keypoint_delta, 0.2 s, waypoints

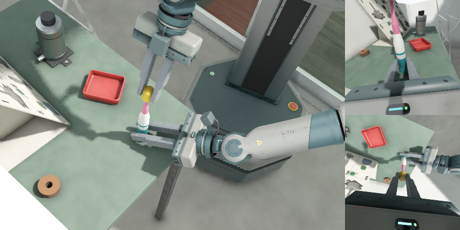R 45 727 505, -17 94 -30, 87 0 -49, 24. L 35 903 506, -88 36 31, 33 0 94, 26. Camera 933, 11 84 52, 99 -13 0

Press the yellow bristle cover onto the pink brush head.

R498520499522500489481500512 L500500499491500476508500525
